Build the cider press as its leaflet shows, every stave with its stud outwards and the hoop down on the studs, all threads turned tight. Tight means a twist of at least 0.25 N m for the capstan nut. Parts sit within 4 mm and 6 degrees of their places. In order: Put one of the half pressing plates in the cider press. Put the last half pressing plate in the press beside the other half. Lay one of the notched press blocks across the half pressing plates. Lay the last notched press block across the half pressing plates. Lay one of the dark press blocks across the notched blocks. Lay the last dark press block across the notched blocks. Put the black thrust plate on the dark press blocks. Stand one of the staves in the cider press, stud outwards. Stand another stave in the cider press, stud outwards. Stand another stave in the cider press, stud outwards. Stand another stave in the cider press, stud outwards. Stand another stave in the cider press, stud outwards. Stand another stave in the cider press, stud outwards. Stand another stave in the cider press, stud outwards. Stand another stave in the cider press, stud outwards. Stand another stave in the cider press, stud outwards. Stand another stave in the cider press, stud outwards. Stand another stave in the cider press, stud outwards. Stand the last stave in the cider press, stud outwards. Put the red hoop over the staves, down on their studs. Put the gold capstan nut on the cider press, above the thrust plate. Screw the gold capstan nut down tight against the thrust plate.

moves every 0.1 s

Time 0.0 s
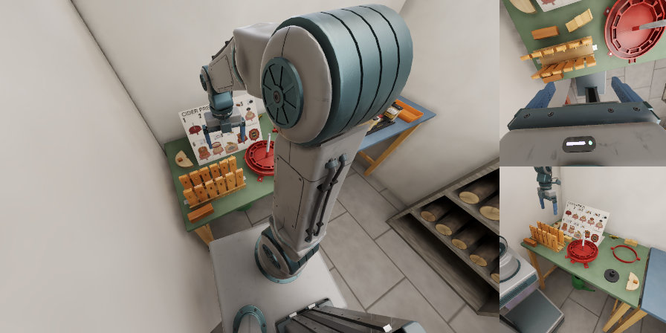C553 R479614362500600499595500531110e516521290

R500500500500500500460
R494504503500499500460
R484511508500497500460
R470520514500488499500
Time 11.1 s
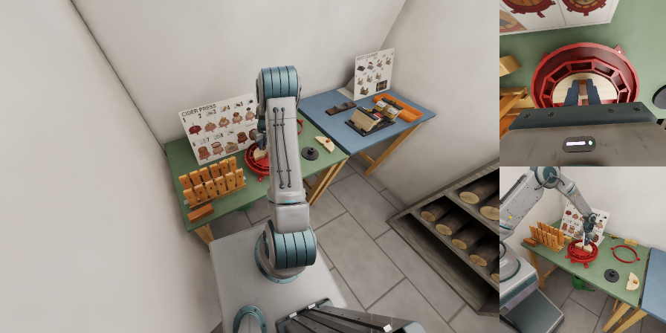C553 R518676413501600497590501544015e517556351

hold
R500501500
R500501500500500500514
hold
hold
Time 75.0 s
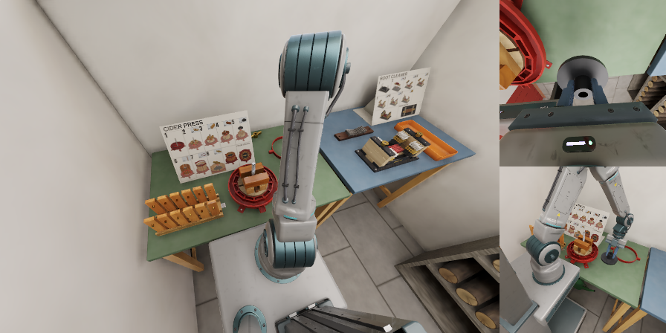C553 R557653361508595470596501528031e525533325

R450459496
R448462496
R447463496
R446464496
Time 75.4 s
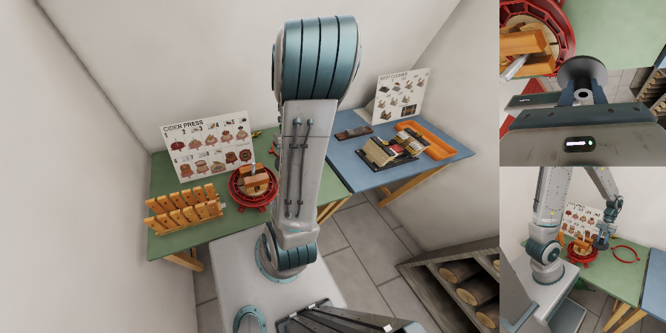C553 R536638360509595470596500528031e519526310

R445466495
R445469495
R446474495
R453486496
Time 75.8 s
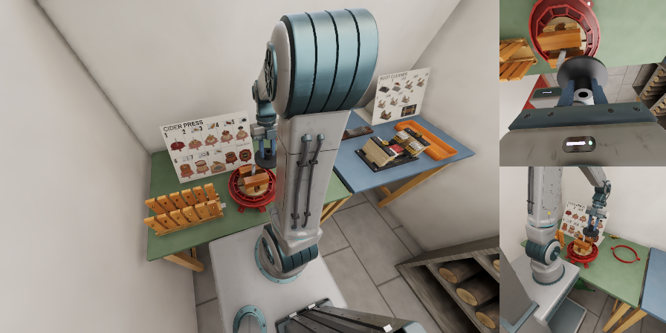C553 R517627358509595470596500528031e517523301

R463500497
R478511499
R490515501
R497511500
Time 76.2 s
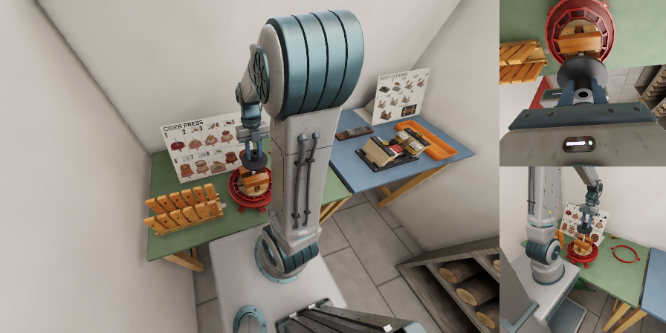C553 R504629357509595470596500528031e514524303

hold
hold
hold
R500505502
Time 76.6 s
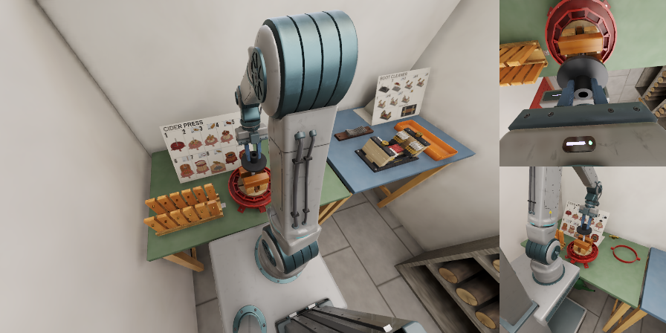C553 R504631357509595470596500528031e514524303

R499514503499501500500
R499519502
R500519501
R500519500
